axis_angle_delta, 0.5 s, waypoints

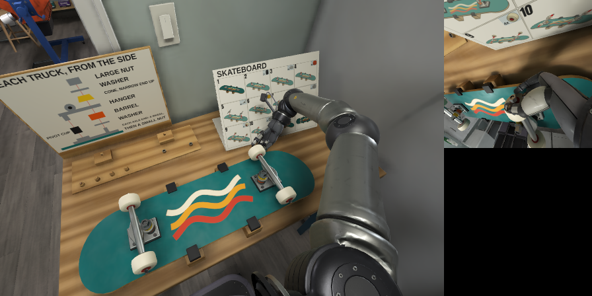R 457 -310 103, -32 95 -8, 0 -9 -100, 15, tips 13 20 105, 13 58 105, 5 37 62, -8 34 56. Base. Head -25 52. Camera 120 -35 636, 56 -26 -79, -42 -91 0

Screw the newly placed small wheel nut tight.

position: 0.0 -0.1 0.0; rotation: -0.98 0.22 0.02 0.6; gripper: 0.6; thumb: 0.0 0.7 0.0; index: 0.0 -0.4 0.0; middle: 0.0 0.0 0.0; ring: 0.0 0.0 0.0
base: 0.0 0.0 0.0
